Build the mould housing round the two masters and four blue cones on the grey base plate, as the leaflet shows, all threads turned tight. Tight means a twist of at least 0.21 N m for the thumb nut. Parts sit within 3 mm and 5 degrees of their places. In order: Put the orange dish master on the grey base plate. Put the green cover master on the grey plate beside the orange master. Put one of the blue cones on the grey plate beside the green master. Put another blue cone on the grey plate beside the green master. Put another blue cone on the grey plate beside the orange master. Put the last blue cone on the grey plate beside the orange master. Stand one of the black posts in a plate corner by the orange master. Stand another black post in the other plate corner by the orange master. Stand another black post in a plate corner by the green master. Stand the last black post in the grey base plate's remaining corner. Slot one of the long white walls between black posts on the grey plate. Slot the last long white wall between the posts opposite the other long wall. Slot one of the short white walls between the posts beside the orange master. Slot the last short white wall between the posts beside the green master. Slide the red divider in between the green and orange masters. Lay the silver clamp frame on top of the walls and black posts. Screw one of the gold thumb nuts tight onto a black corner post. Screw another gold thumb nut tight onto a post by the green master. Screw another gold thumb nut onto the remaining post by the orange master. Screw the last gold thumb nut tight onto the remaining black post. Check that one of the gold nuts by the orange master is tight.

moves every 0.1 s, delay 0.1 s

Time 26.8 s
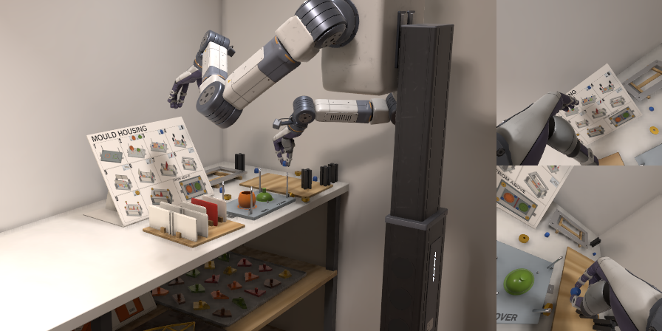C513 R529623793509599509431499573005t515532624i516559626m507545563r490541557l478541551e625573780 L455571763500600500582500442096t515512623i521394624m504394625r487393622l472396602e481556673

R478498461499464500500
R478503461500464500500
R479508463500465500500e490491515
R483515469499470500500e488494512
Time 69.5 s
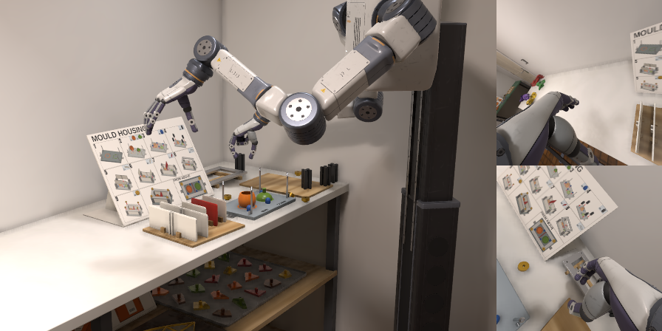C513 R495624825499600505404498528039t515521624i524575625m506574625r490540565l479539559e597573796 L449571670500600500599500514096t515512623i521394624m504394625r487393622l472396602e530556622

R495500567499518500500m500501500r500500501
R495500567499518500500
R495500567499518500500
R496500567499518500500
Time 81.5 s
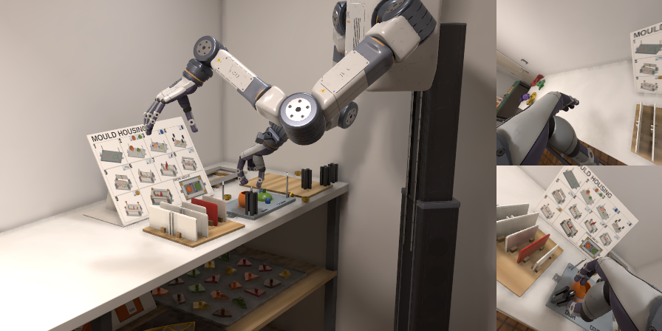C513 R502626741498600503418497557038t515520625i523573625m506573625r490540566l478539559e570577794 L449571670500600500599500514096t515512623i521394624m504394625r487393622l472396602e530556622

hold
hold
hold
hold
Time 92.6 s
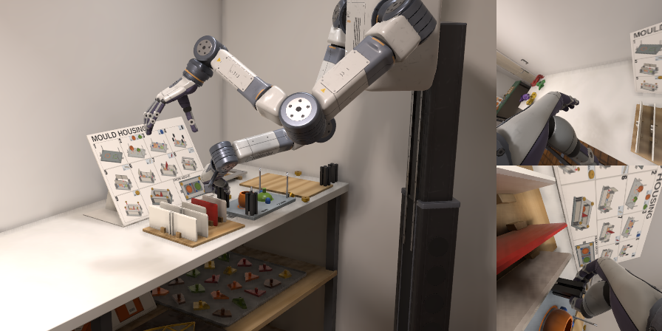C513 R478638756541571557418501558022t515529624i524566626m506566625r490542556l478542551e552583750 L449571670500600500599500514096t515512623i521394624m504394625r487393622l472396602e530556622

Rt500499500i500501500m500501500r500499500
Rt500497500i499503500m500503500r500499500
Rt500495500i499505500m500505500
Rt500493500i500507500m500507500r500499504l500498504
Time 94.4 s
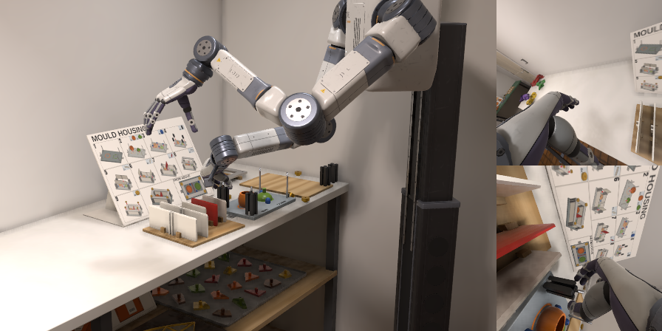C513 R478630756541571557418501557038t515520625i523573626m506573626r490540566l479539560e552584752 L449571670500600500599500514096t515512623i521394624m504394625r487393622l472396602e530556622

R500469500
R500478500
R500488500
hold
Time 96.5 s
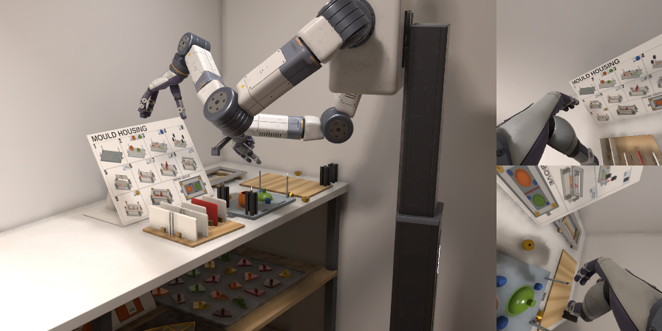C513 R505620789563571530456502590038t515520625i523573626m506573626r490540566l479539560e569584751 L439571728500600500594500465096t515512623i521394624m504394625r487393622l472396602e486556647

hold
hold
hold
hold
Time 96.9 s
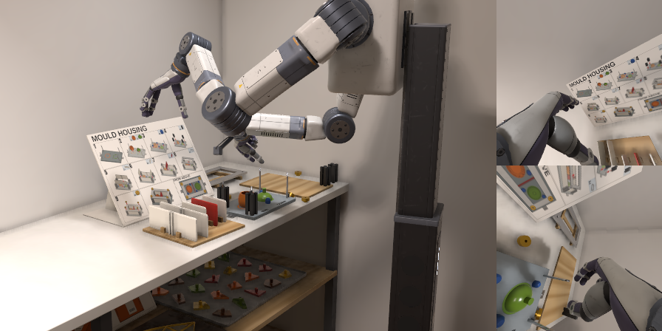C513 R506620789564571529457502590038t515520625i523573626m506573626r490540566l479539560e569584751 L439571729500600500593500464096t515512623i521394624m504394625r487393622l472396602e486556647

R512499507498499504500t500498500i500502500m500502500
R527499515495497508500
R544499524492495512500
R554498530490494515500
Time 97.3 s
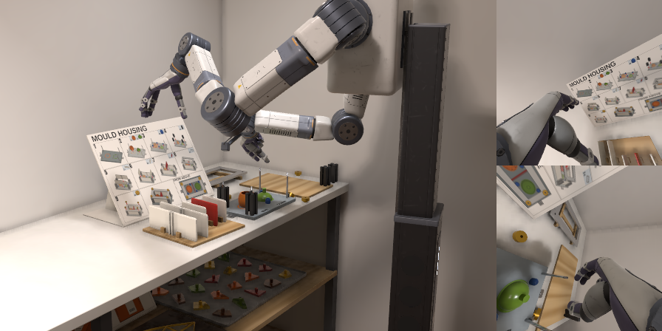C513 R515620794555579527453503588041t515519625i523575626m506575626r490540566l479539560e583586754 L439571728500600500593500464096t515512623i521394624m504394625r487393622l472396602e486556647

R560498534490493516500
R560498534490493516500
R558497533489493517500
R558497533489493517500e582467511
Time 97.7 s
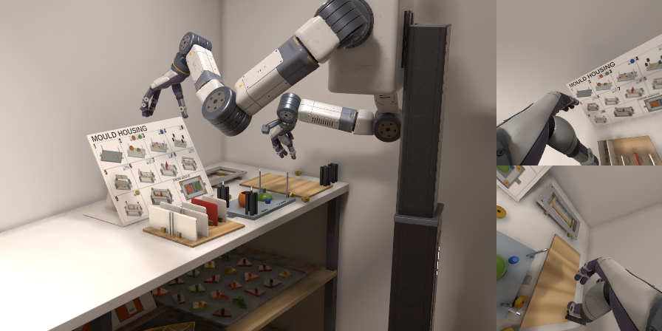C513 R539620808532593518443504582042t515519625i523575626m506575626r490540566l479539560e618581759 L439571728500600500593500464096t515512623i521394624m504394625r487393622l472396602e486556647

R559498533489493517500e579458510
R559500533489494517500e572452508
R555505531490494516500
R546511527491495514500
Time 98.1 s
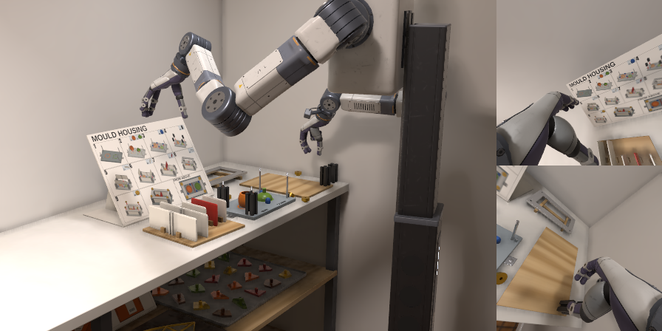C513 R562620821508600505435502576042t515518625i523575626m506575626r490540566l479539560e647562763 L439571728500600500593500464096t515512623i521394624m504394625r487393622l472396602e486556647

R529518518495497509500
R511522508
R501517500
hold
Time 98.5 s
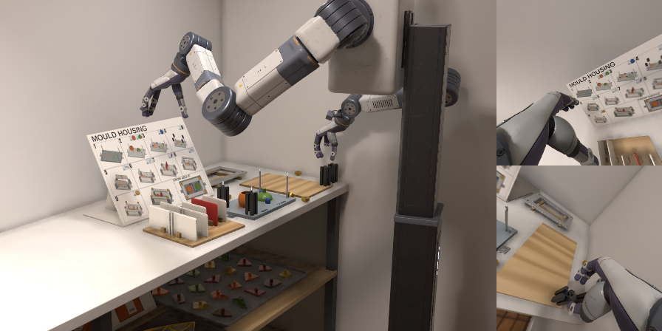C513 R569627826500600500433500574042t515518625i523575626m506575626r490540566l479539560e652557764 L439571729500600500593500464096t515512623i521394624m504394625r487393622l472396602e486556647

hold
hold
hold
hold
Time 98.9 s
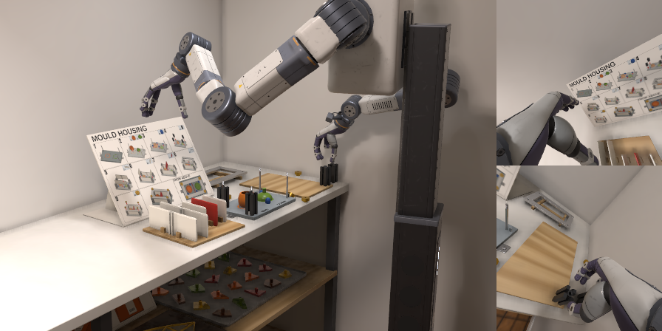C513 R569628826500600501433500574042t515518625i523575626m506575626r490540566l479539560e652557764 L439571728500600500593500464096t515512623i521394624m504394625r487393622l472396602e486556647

R500511501
R501521501
R501525501499500500500
R500520501t500506500i500495500m500494500
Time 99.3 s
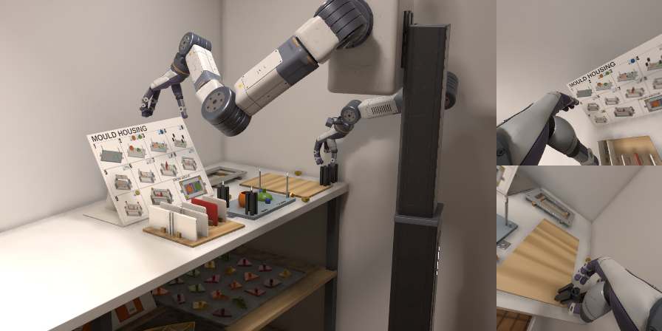C513 R570634826500600500433500574042t515518625i523575626m506575626r490540566l479539560e650559764 L439571728500600500593500464096t515512623i521394624m504394625r487393622l472396602e486556647

R500513500
Rt500506500i500494500m500494500
R500501500t500505500i500494500m500494500
Rt500505500i500494500m500494500
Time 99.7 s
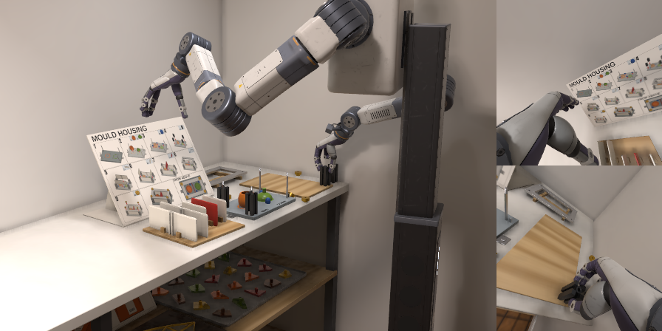C513 R570638826500600500433500574028t515525625i523569626m506568626r490540566l479539560e649560764 L439571728500600500593500464096t515512623i521394624m504394625r487393622l472396602e486556647

Rt500505500i500494500m500494500
Rt500501500i500499500m500498500
Rt501510498i500496499m500495498r500500499l500500499
Rt502519494i499492497m500492496r500500497l500500497
Rt502525491i499489496m499489494
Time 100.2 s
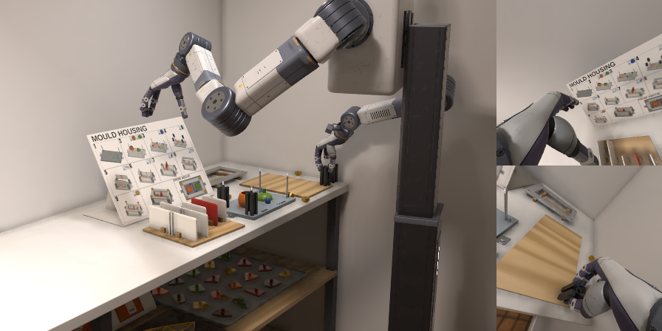C513 R570638826500600500433500574023t515527625i524565626m506565626r490540565l479539559e649560764 L439571728500600500593500464096t515512623i521394624m504394625r487393622l472396602e486556647

Rt502523492m499489495r500500497
Rt502523492i498488496m499487495r500500497l501501498
Rl501501498
R500497500r500500497l501501498
R500486500r500500497l500500498
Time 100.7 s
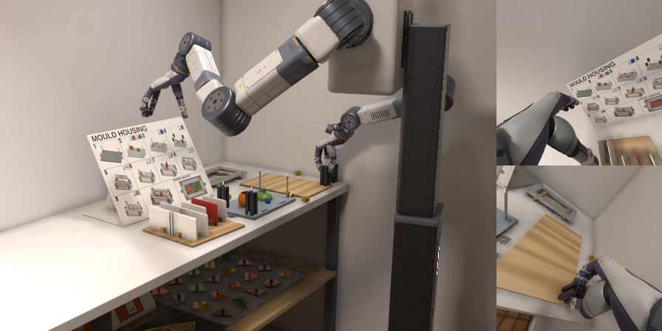C513 R570638826500600500433500574022t515528624i523565625m506565625r490540561l479540555e649560764 L439571728500600500593500464096t515512623i521394624m504394625r487393622l472396602e486556647

R498473499
R491462496r500501497l500500498
R482459492500499500500
R468465487500497500500l500501498
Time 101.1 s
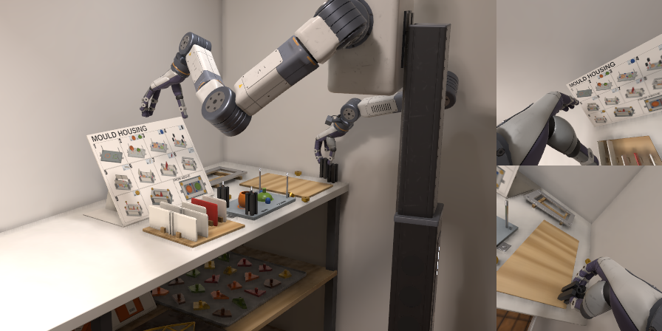C513 R567626825500600500433500574022t515528624i523565625m506565625r491541558l479540553e652557765 L439571728500600500593500464096t515512623i521394624m504394625r487393622l472396602e486556647

R457476482500495500500
R451485479500494500500r499501499
R448489478500494500500
R448490478500494500500
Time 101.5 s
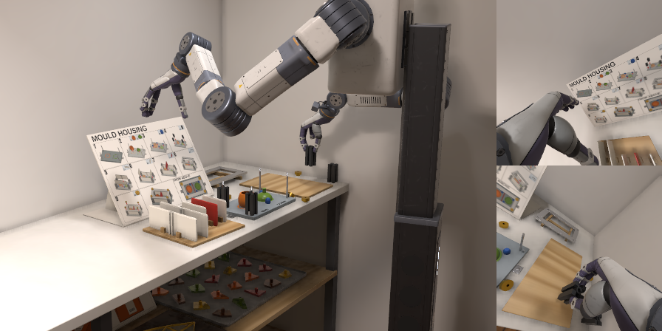C513 R550616817500600500428500569022t515528624i523565625m506565625r490541556l478541552e642564769 L439571728500600500593500464096t515512623i521394624m504394625r487393622l472396602e486556647

R448490478500494501500r500502499l500501499
R448490477500494500500
R448490478499495500500
R449490478499495500500
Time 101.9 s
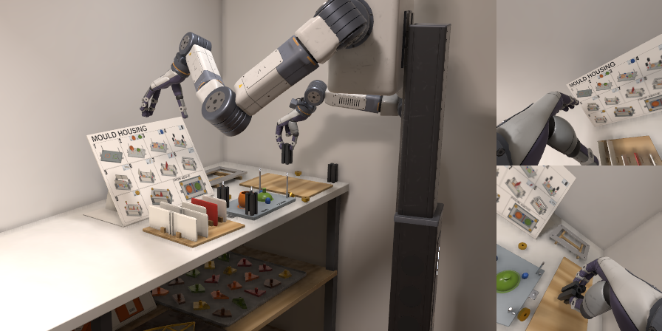C513 R528612808500600500422500563022t515528624i523565625m506565625r490543556l478542551e625573774 L439571728500600500593500464096t515512623i521394624m504394625r487393622l472396602e486556647

R452492479500495501500
R464499484500496501500
R479506491500498500500
R491506495
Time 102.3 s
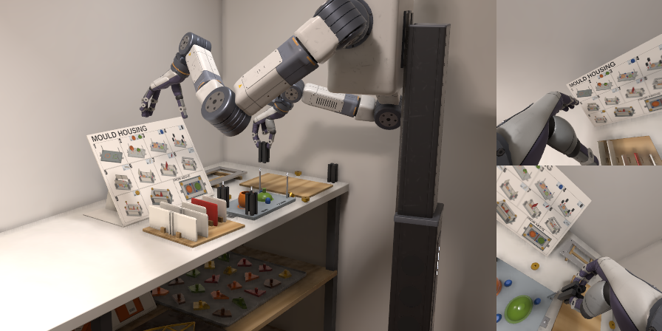C513 R511611801500600500419500558022t515528624i523565625m506565625r490543555l478542551e611577775 L439571728500600500593500464096t515512623i521394624m504394625r487393622l472396602e486556647

hold
R500500500
hold
hold
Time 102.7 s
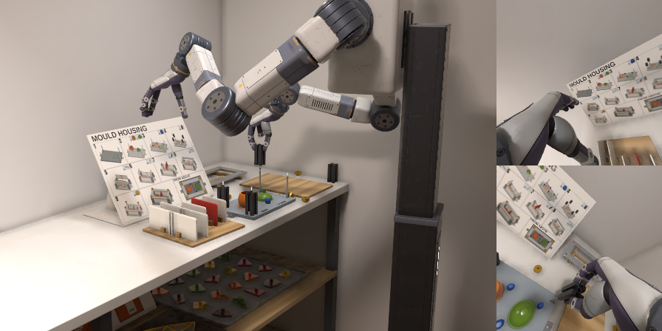C513 R509612800500600500419500558022t515528624i523565625m506565625r490543555l478542551e610578774 L439571729500600500593500464096t515512623i521394624m504394625r487393622l472396602e486556647

R500502500
R500504499
R500505499500500499500
R500505500
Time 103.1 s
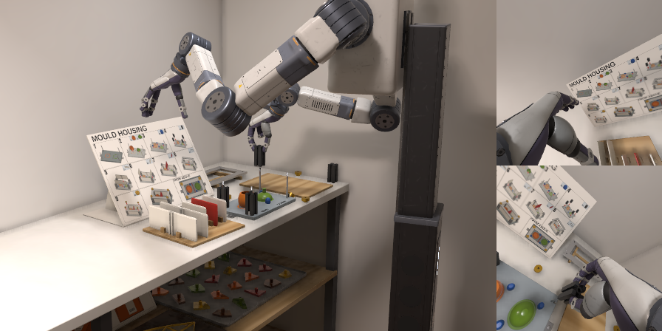C513 R509613800501600500419500558022t515528624i523565625m506565625r490543555l478542551e610578774 L439571728500600500593500464096t515512623i521394624m504394625r487393622l472396602e486556647

R500505500
R500505500
R500505500
R500504500
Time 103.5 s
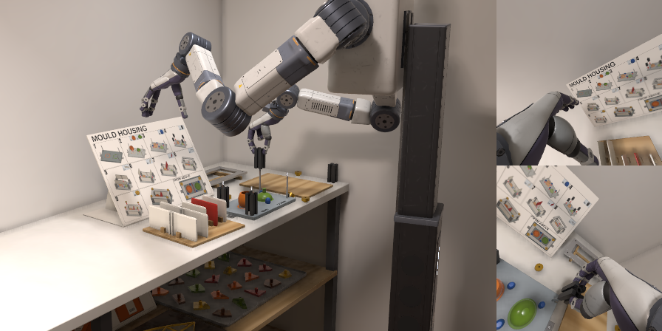C513 R509615800501600500419501558022t515528624i523565625m506565625r490543555l478542551e610578774 L439571728500600500593500464096t515512623i521394624m504394625r487393622l472396602e486556647

R500503500
R500501500
hold
hold
R500510500
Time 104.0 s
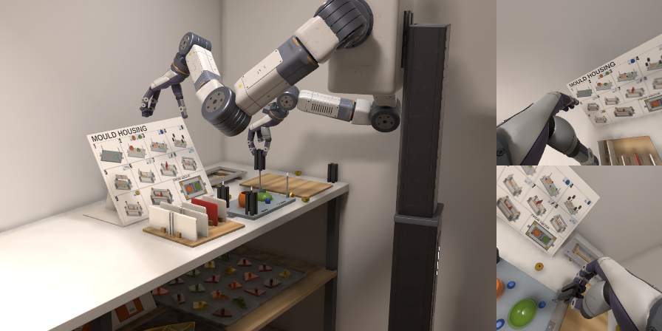C513 R509616800501600500419501558022t515528624i523565625m506565625r490543555l478542551e610578773 L439571728500600500593500464096t515512623i521394624m504394625r487393622l472396602e486556647

R500522500t501523493i499488497
R500530500
R500530500
R500528499
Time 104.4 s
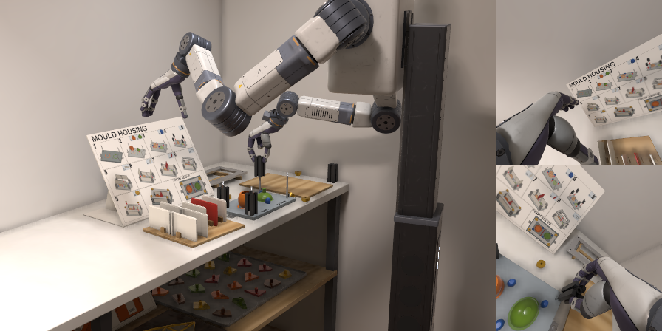C513 R509625800501600500419501558022t514528624i524564625m506565625r490543555l478542551e610579771 L439571728500600500593500464096t515512623i521394624m504394625r487393622l472396602e486556647

R500524499
R500518500
R500512500
R500508499
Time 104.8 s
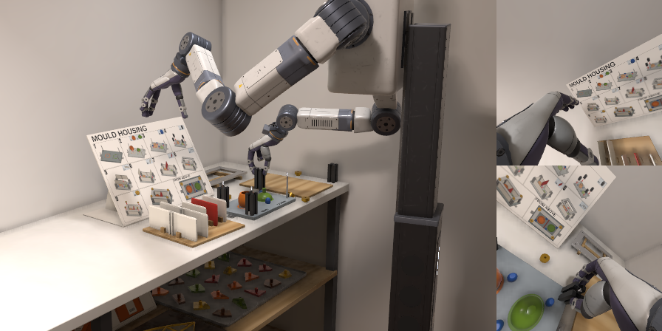C513 R509635800501600500418501558022t514528624i524564625m506565625r490543555l478542551e610580769 L439571729500600500593500464096t515512623i521394624m504394625r487393622l472396602e486556647

R500507499
hold
Rt504524492
R500500500
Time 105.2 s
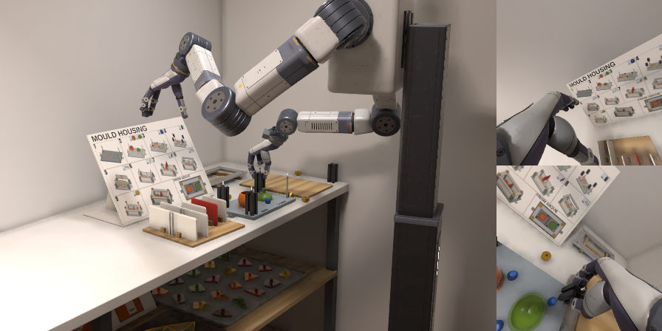C513 R509637800501600500419501558022t513528624i524564625m506565626r490543555l478542551e609581768 L439571729500600500593500464096t515512623i521394624m504394625r487393622l472396602e486556647

hold
Rt503518495i499492498m500491497
Rt501506499i499497499m500497499
R500499500t500499500i500501500m500501500
Rt500497500i500503500m500503500
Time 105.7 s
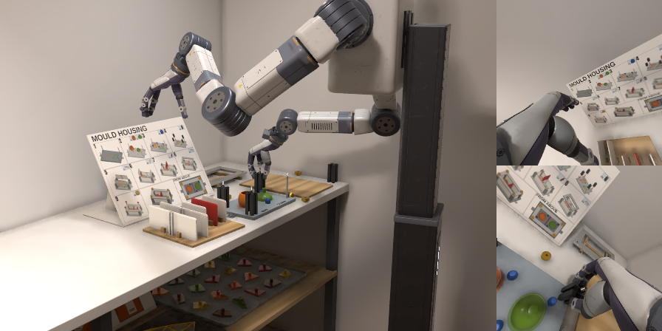C513 R509637800501600500419501558023t514527625i524565626m506566626r490543555l478542551e609580768 L439571728500600500593500464096t515512623i521394624m504394625r487393622l472396602e486556647

Rt500495500i500505500m500505500
Rt501493499i500508499m500508499r500498504l500498503
Rt501495500i500506500m500505500l501497505
Rt501498500i500503500r500498507l500498503
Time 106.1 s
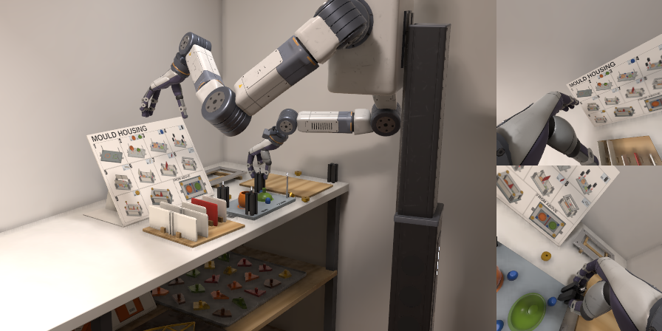C513 R509637800501600500419501558036t514521624i524571625m506572625r490542557l478541552e609580768 L439571728500600500593500464096t515512623i521394624m504394625r487393622l472396602e486556647

Rl501499505
R500499500m500499500
Rr500500502l501499504
Rr500500502l500500502
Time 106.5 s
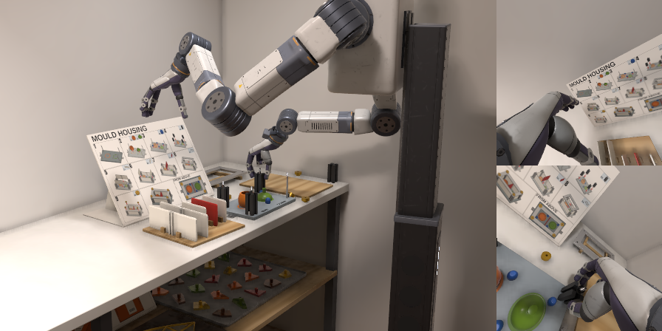C513 R509636800501600500419501558038t515520624i524573625m506573626r490541563l479539558e610580768 L439571728500600500593500464096t515512623i521394624m504394625r487393622l472396602e486556647

Rr500500502
Rr500500502l500500501
hold
R500498500
R501487500e504497506
R505477502501500499500t500498500i500502500m500503500
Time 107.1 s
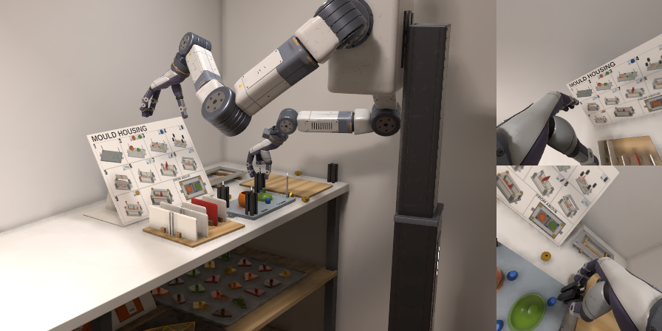C513 R509636800501600500419501558037t515520624i524573625m506573626r490541566l479539560e610580769 L439571728500600500593500464096t515512623i521394624m504394625r487393622l472396602e486556647

R518477510507500495500
R532485518513500491500i500502500
R542494524517501488500
R548501527518501486500
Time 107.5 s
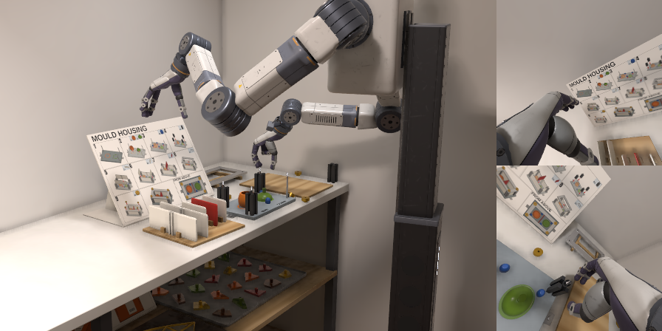C513 R519628805509599513419500558042t515519624i524575625m506576626r490541566l479539560e617577772 L439571728500600500593500464096t515512623i521394624m504394625r487393622l472396602e486556647

R549505527519501486500
R549507528519501486500
R549507528519501486500
R549507528519501486500e522488501
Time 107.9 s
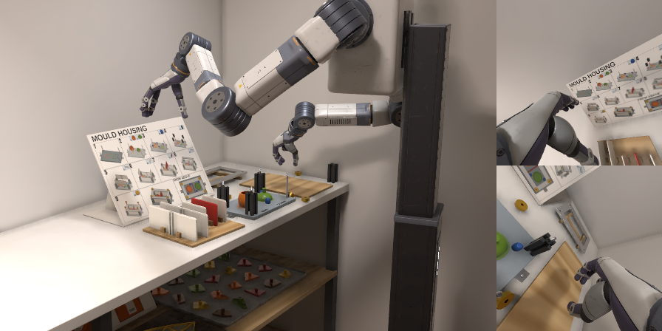C513 R540629818528588538420500560042t515519624i524575625m506576626r490541566l479539560e628572771 L439571728500600500593500464096t515512623i521394624m504394625r487393622l472396602e486556647

R549507528519501486500
R549507528519501486500
R548507528519501486500
R545509525517501487500
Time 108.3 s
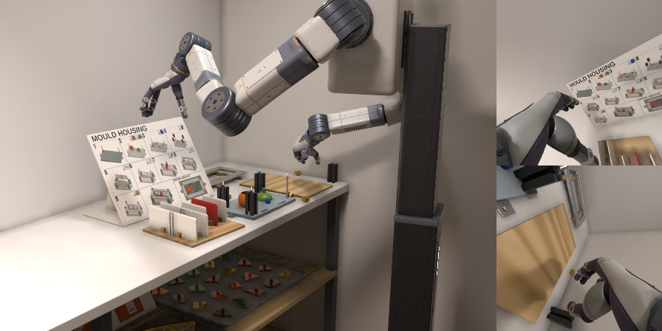C513 R561631831545568559421500561042t515519624i524575625m506576626r490541566l479539560e636568771 L439571728500600500593500464096t515512623i521394624m504394625r487393622l472396602e486556647

R531512517512500491500
R515515509506500495500
R505511503
hold
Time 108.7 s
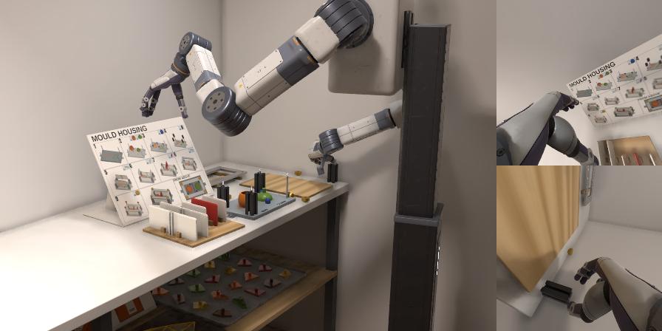C513 R573636837552553567421500561042t515518624i524575625m506576626r490541566l479539560e636568770 L439571728500600500593500464096t515512623i521394624m504394625r487393622l472396602e486556647

hold
hold
R506506507
R511511514e500497507
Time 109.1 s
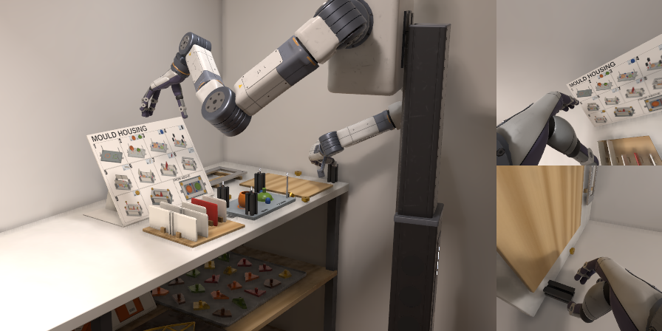C513 R573637838552553567421500561042t515518624i524575625m506576626r490541566l479539560e636568770 L439571728500600500593500464096t515512623i521394624m504394625r487393622l472396602e486556647

R513513516e499496508
R510511513t500506500i500495500m500494500
R506507508
R503502503i500495500m500494500
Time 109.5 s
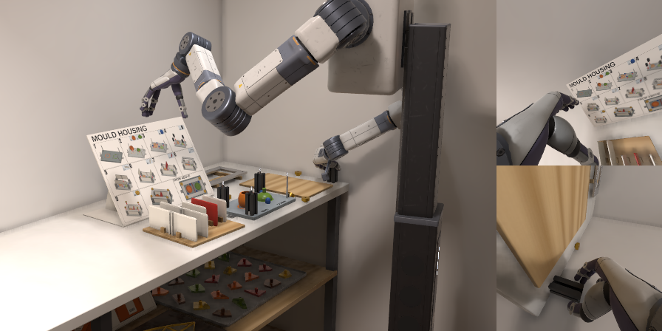C513 R578642844552553567421500561034t515522624i524572625m506571626r490541566l479539560e636567772 L439571729500600500593500464096t515512623i521394624m504394625r487393622l472396602e486556647

Rt500505500i500495500m500494500
Rt500504500i500495500m500494500
Rt500504500i500495500m500494500
Rt501500500i500494500m500499499
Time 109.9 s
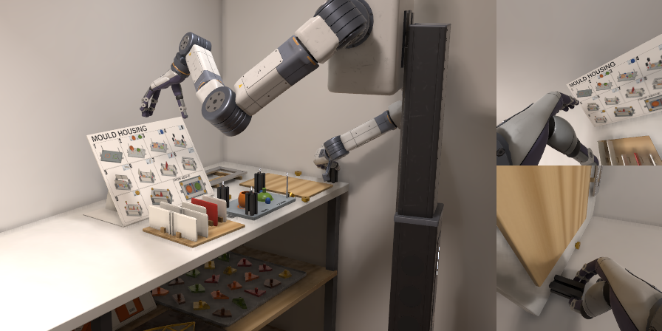C513 R578641844552553567421500561025t515526625i524567626m506566626r490541566l479539560e636567772 L439571728500600500593500464096t515512623i521394624m504394625r487393622l472396602e486556647

Rt501505498i500498499m500497498
Rt501514496i499495498m500493497r500500498l500501498
Rt502523493i498492497m499490496r500500497l501500497
Rt502524493i498489497m499489496
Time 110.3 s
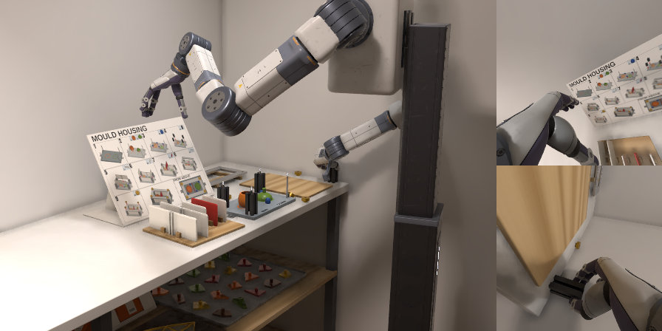C513 R578641844552553567421500561023t515527624i524565625m506565625r490541564l479539558e636567772 L439571728500600500593500464096t515512623i521394624m504394625r487393622l472396602e486556647

Rt502522493m499489496r500500497l501501497
Rr500500497l501500497
R500498500
R499487500r500500497l500500498
